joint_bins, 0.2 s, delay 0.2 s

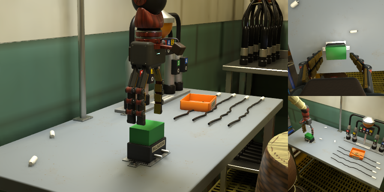R joints 2 1 32 108 0 38 -4, 489 -19 994, 0 0 -100, 3 -100 0, 100. Torso joints 251. Base. Camera -12 839 1259, 50 -84 -22, -86 -51 1

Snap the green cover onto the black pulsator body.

127 120 122 129 128 141 129 193 128 128 128 128
